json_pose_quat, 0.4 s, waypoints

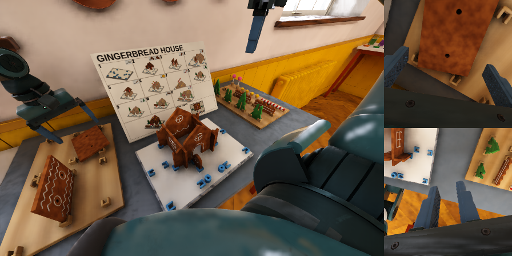R 351 -391 291, 0 1 -100, 50 -87 -1, 24. L 567 113 71, 1 -16 -99, -24 96 -16, 105. Base. Head -32 43. Camera 100 -44 364, 62 -39 -68, -53 -85 0
{"right": {"position": [0.351, -0.391, 0.291], "rotation": [0.003, -0.966, -0.257, 0.000], "gripper": 0.024}, "left": {"position": [0.567, 0.113, 0.071], "rotation": [0.006, 0.121, -0.989, 0.080], "gripper": 0.105}, "base": [0.000, 0.000, 0.000], "head": [-0.563, 0.746]}

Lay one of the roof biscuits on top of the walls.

{"left": {"position": [0.567, 0.107, 0.033], "rotation": [0.017, 0.118, -0.990, 0.078]}}
